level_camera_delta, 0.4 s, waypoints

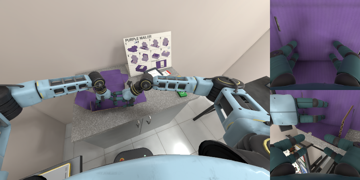R -97 474 267, -69 71 -13, 70 70 14, 39, tips 19 -29 113, 19 27 112, -19 29 113, -19 -28 113. L -192 547 318, 0 100 0, 98 -1 18, 88, tips 19 52 131, 19 -52 131, -19 -52 131, -19 47 131. Base. Camera 563, 0 79 61, 100 0 0

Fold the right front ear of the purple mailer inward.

R493505535500500500503t500500500i500504502m500500500r500500500 L500512499499500500501t500499500i500500500m500501501r500505500 B500500500
